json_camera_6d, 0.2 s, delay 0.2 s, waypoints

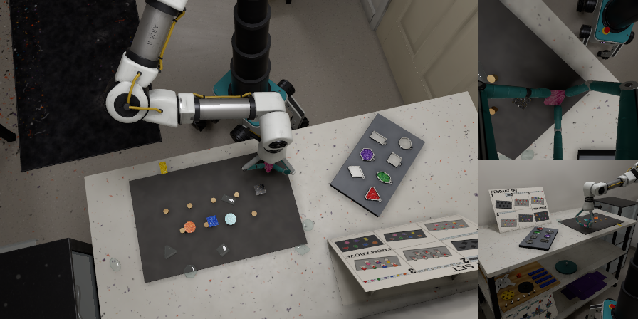R 94 19 1283, 1 31 95, 91 -40 13, 29, tips 0 -21 166, 19 10 166, -18 10 167. Base. Camera 1242, -1 -31 -95
{"arm": {"position": [0.094, 0.019, 1.283], "rotation": [-0.423, -0.861, 0.281, 0.906, -0.405, 0.125], "gripper": 0.029, "thumb": [0.000, -0.021, 0.166], "index": [0.019, 0.010, 0.166], "middle": [-0.018, 0.010, 0.167]}, "base": [0.000, 0.000, 0.000]}

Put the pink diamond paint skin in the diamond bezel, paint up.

{"arm": {"position": [0.185, 0.021, 1.272], "rotation": [-0.705, -0.676, 0.217, 0.710, -0.672, 0.213], "gripper": 0.015, "thumb": [0.000, -0.016, 0.163], "index": [0.012, 0.006, 0.163], "middle": [-0.011, 0.006, 0.163]}, "base": [0.000, -0.001, 0.001]}
